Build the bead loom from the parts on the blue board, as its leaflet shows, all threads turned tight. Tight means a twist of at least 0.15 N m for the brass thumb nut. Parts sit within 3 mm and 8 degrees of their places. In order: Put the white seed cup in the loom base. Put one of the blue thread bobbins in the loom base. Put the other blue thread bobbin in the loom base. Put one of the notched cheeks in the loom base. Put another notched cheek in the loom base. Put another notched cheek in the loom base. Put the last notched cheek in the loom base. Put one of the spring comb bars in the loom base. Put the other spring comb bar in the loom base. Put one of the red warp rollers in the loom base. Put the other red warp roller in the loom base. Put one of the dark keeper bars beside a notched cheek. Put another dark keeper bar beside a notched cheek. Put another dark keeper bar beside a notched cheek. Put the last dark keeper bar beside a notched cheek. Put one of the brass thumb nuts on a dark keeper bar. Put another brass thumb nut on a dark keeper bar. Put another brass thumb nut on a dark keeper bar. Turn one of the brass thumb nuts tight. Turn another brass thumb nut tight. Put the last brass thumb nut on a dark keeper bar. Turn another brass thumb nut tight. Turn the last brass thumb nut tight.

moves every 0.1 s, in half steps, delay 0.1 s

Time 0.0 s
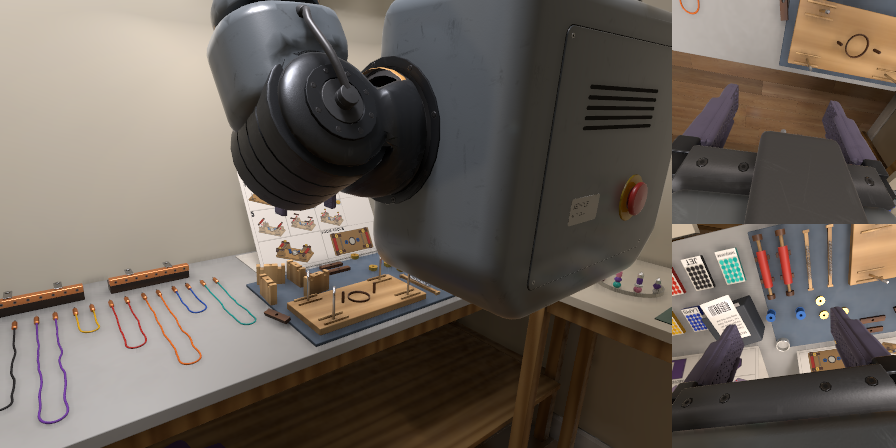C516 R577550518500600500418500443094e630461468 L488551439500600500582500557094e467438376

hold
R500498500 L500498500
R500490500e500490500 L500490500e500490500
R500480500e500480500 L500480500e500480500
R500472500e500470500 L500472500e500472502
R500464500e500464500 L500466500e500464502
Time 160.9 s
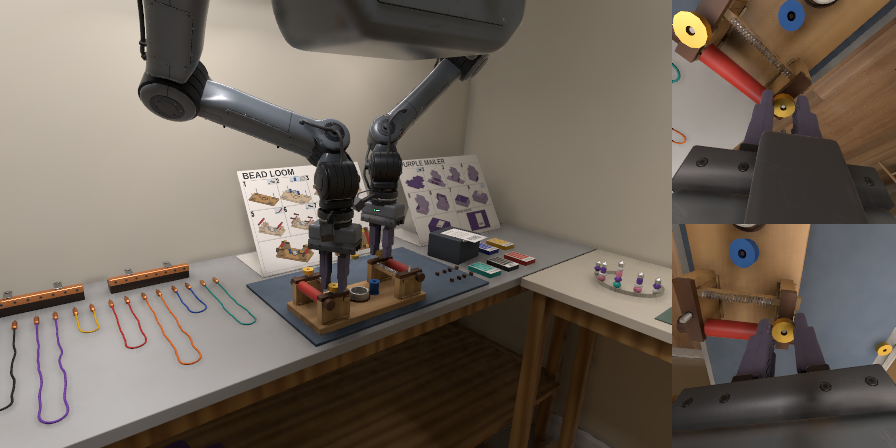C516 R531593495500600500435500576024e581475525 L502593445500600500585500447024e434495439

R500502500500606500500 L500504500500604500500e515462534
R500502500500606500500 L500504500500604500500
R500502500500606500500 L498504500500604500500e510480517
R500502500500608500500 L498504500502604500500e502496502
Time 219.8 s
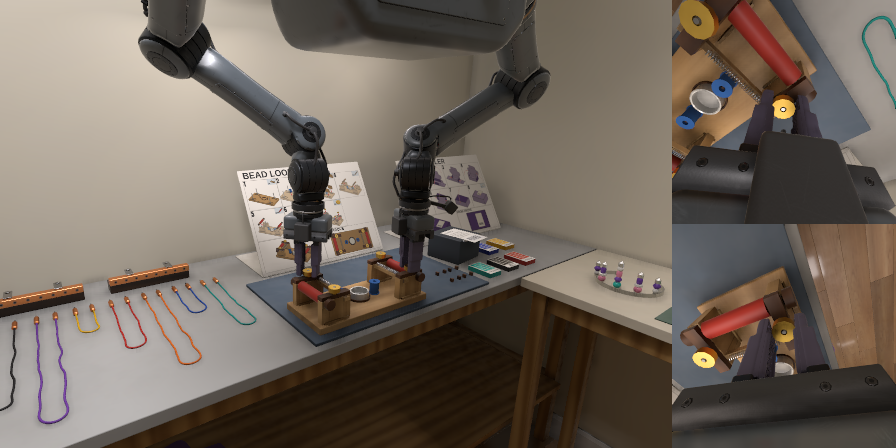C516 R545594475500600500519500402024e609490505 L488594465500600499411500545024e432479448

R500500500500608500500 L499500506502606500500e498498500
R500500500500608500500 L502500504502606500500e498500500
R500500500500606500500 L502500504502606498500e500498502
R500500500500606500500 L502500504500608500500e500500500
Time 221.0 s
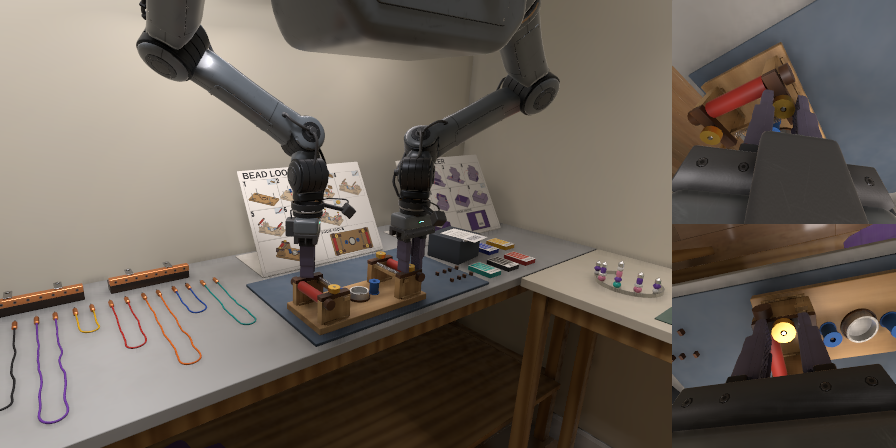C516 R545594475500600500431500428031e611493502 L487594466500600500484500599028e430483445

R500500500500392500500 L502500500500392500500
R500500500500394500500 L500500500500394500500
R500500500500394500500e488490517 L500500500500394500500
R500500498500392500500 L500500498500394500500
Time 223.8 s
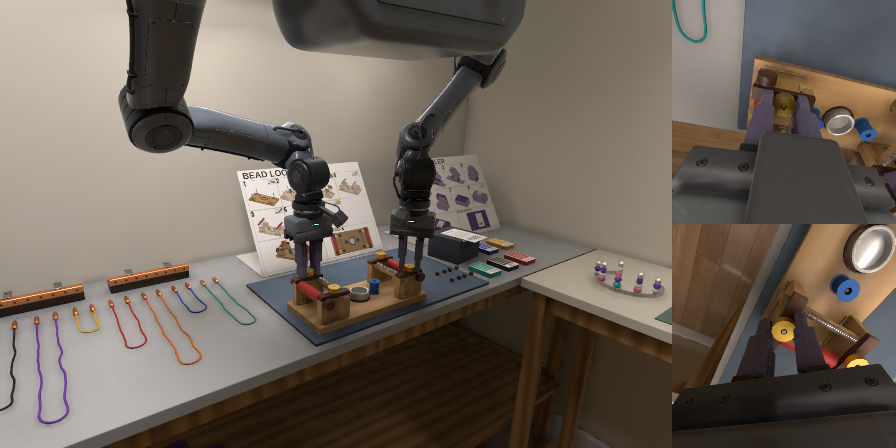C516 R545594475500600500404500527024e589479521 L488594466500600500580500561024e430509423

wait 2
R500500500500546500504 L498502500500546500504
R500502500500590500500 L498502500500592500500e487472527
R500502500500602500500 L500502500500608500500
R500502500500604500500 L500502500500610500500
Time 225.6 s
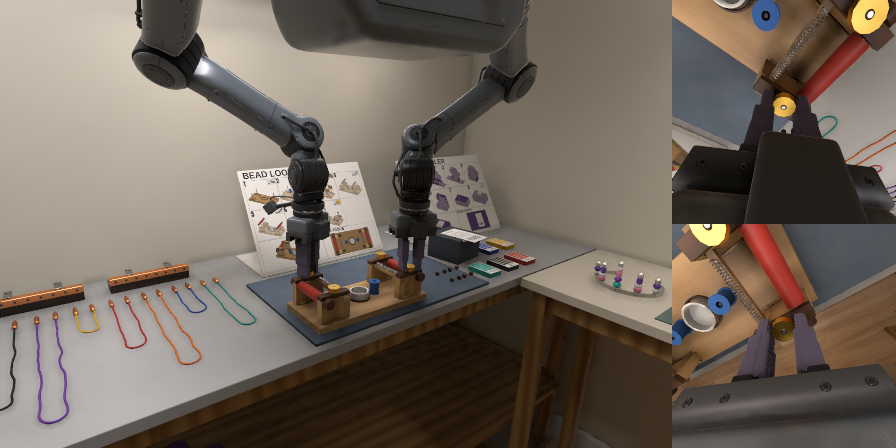C516 R545594475500600500600500504024e604488510 L487594466500600500435500424024e431481447

R500500500500604500500 L502500498500608500500e504494504
R500500500500604500500 L502500498500608500500e502496502
R500500500500604500500 L502500496500608500500e500498500
R500500500500604500500 L500500496500608500500e498502498
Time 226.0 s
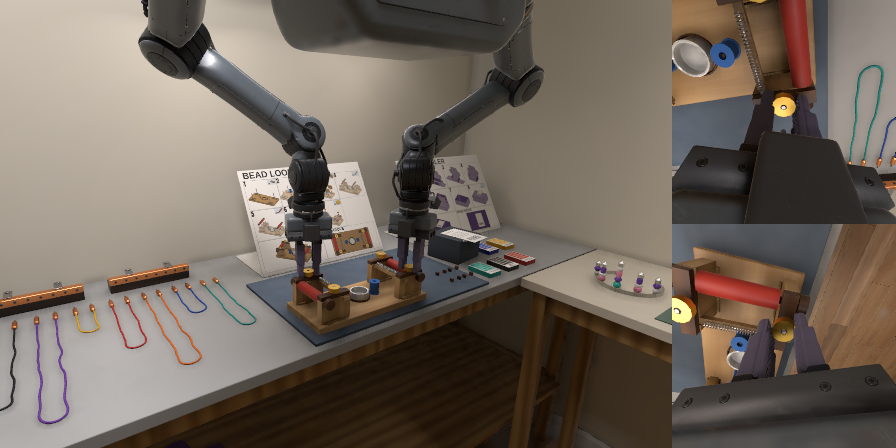C516 R545594475500600500573500431024e607490507 L488594466500600500400500496024e432479448

R500500500500604500500 L500500496498608500500e498504498
R500500500500604500500 L500500498498608500500e500502500
R500500500500606500500 L500500498500608500500e502498502
R500500500500598500500 L498500498500602500500e500498500
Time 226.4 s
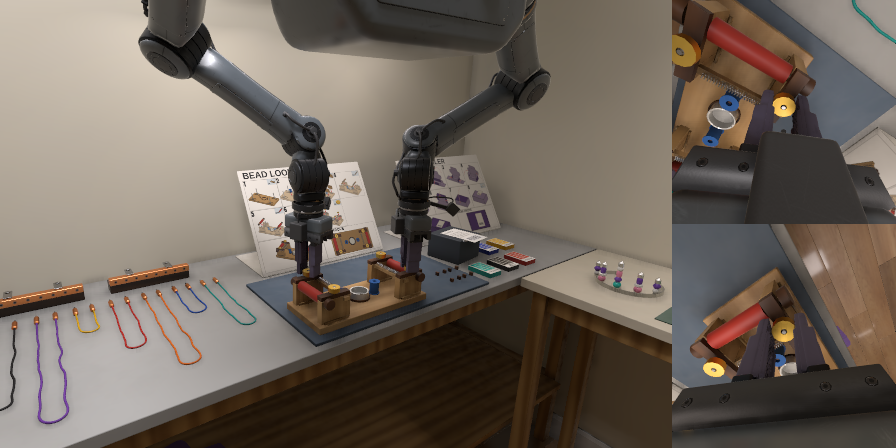C516 R545594475500600500502500400024e609491504 L488594466500600500429500571024e432479448

R500500500500560500500 L498500498500564500500
R500500500500522500500
hold
hold
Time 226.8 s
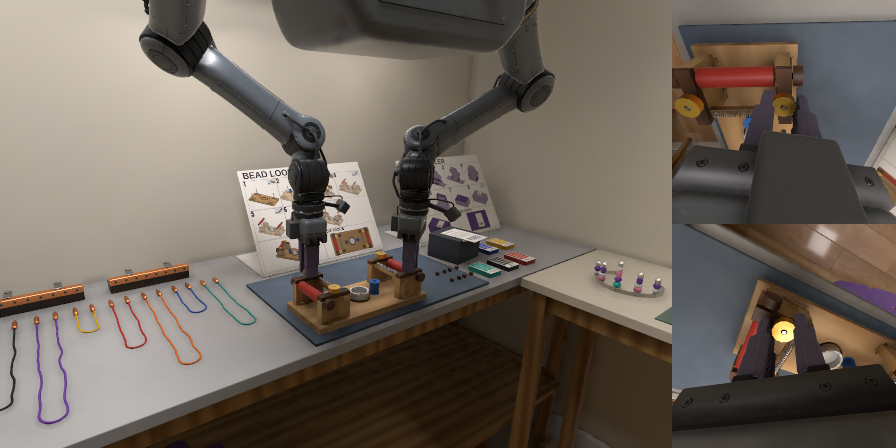C516 R545594475500600500465500406024e610492503 L488594466500600500461500592024e432479448

R500500500500538500500 L498500498500538502500e498504498
R500500500500570500500 L498500498500572502500e498506498
R500500500500552500500 L498500498500552500500
hold
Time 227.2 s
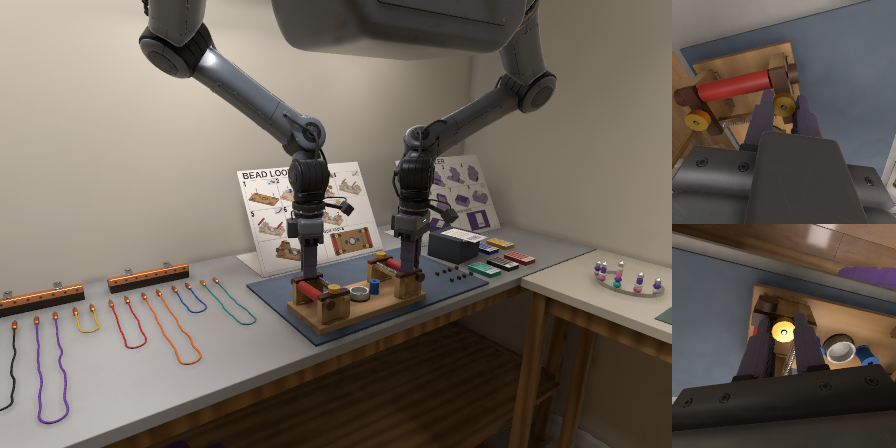C516 R545594475500600500438500421024e611493502 L488594466500600500492500600024e431479448

hold
hold
R500500500500540500500 L500500500500540502500e500504498
R500500500500572500500 L500500500500572502500
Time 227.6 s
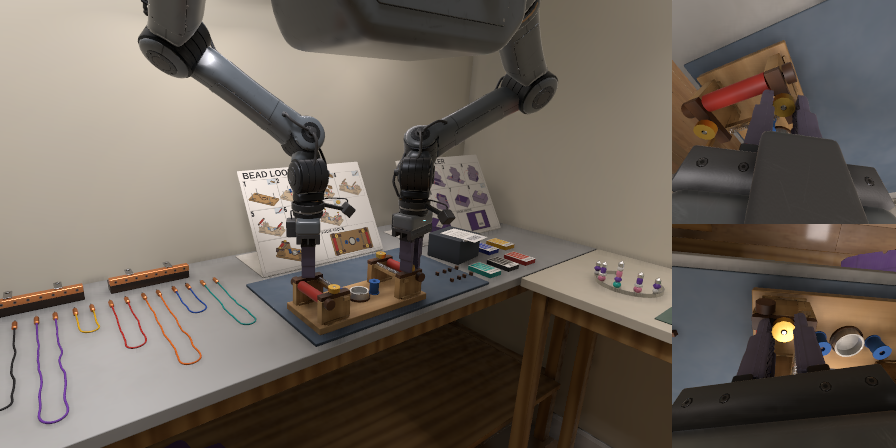C516 R545594475500600500433500426024e611493501 L488594466500600501499499600024e431479448

R500500500500552500500 L500500500498552500500e506494505
R500500500 L500500500498518500504
L500500500500502500500
R500500500500500500500 L500500500500500500504
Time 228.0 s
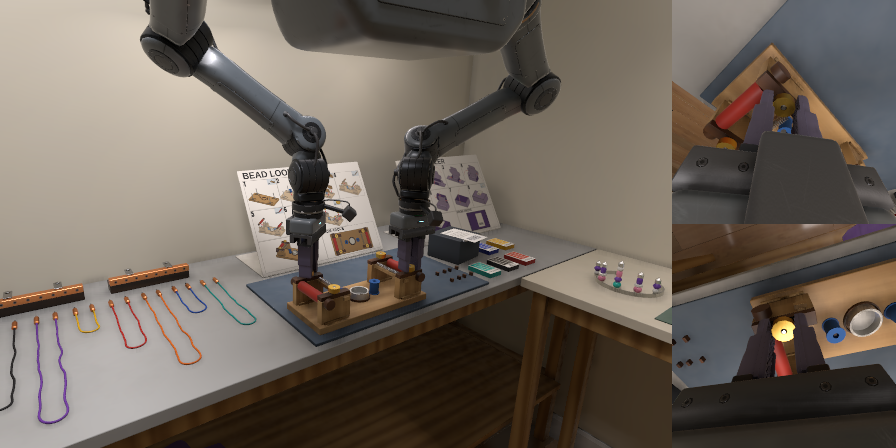C516 R545594475500600500413500450024e612493500 L488594466500600500530500595024e432479448

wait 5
R500500500500544500500 L500500500500544500500
R500500500500582500510 L500500500500582500510
R500500498500560500500 L500500500500560500500
R500500500500522500500 L500500500500522500500
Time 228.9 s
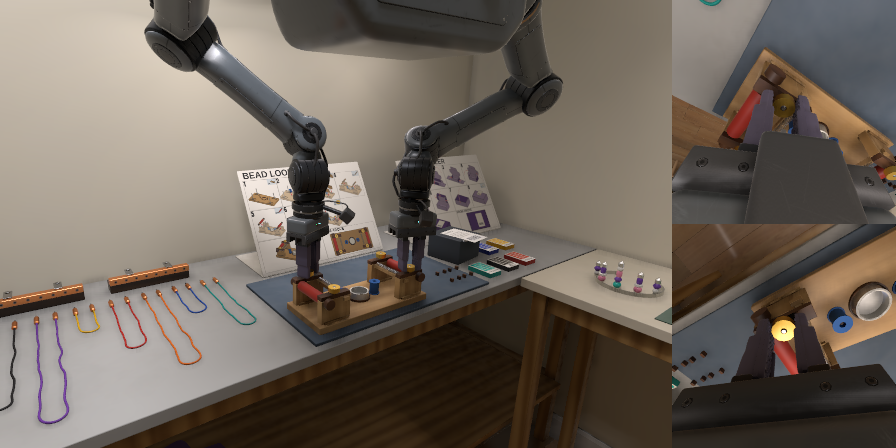C516 R545594475500600500401500484025e613494498 L488594466500600500561500579025e435474451

hold
hold
hold
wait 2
R502474502500494500507 L498472500500494500507
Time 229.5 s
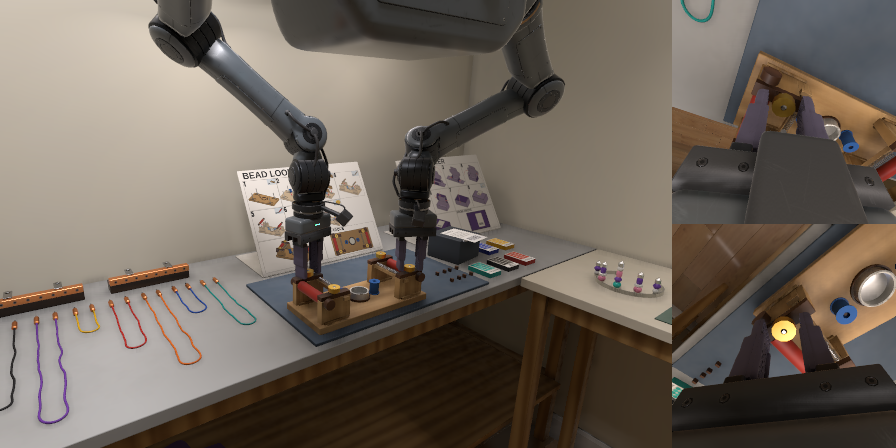C516 R545594475500600500401500488034e613494498 L488594466500600500565500576034e435474451

R505446507500488500522 L492444497500486500522
R514426519500478500500e512456525 L474426494500476500500
R527418531500470500525 L459418486500468500525
R536420545500468500500 L445420483500466500500
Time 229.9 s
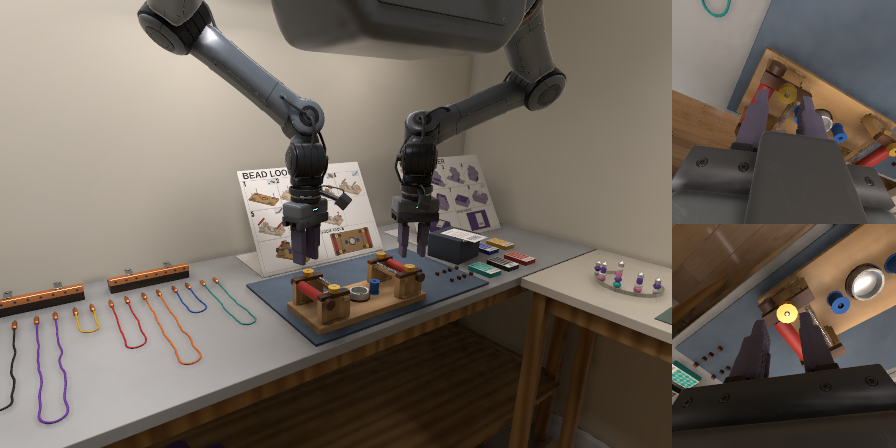C516 R547581478499600500403499476045e616485502 L484581464500600500554500584045e425465450

R542434550500470498500 L440434480500468500500
R536460543500478498500 L446460481500476500500
R527484533500486500500 L459484486498486500500
R516496518 L479498490498492500500
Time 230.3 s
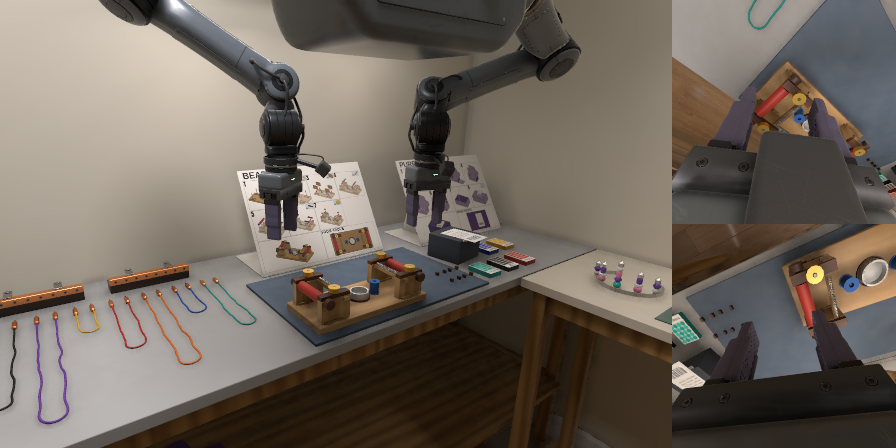C516 R555569488500600500409500458059e623471503 L472569461500600501535499594059e413458443

hold
hold
L500500500
hold
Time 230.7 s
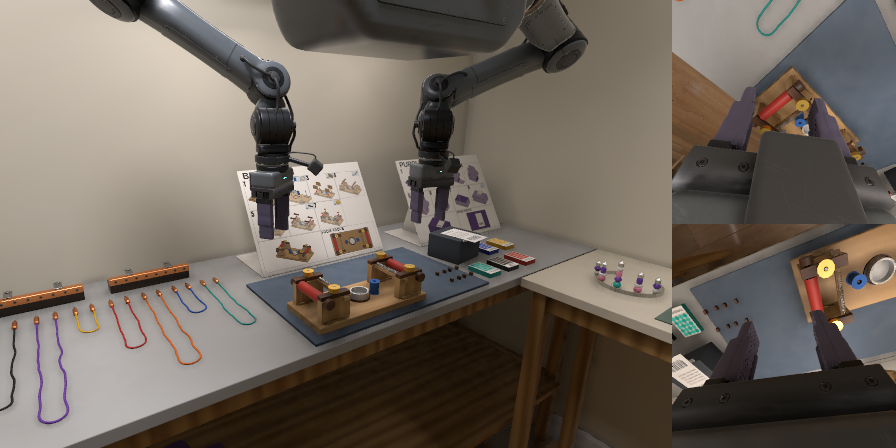C516 R557569489500600500410500456059e624470503 L470569460500600500533500594059e412457443

hold
hold
hold
hold
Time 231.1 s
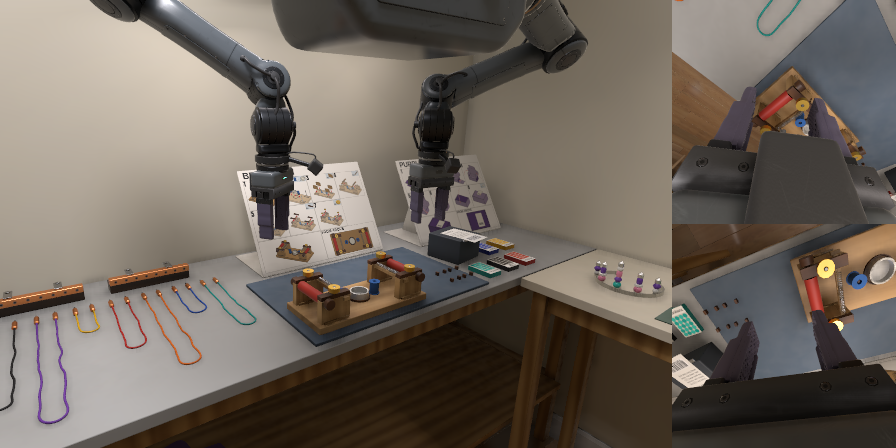C516 R557569489500600500410500456059e624470503 L470569460500600500533500594059e412457443

hold
hold
hold
hold
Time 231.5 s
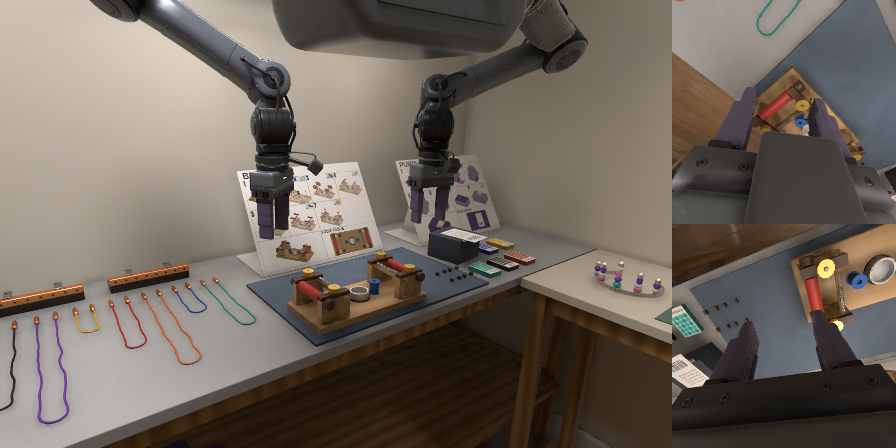C516 R557569489500600500410500456059e624470503 L470569460500600500533500594059e412457443

done
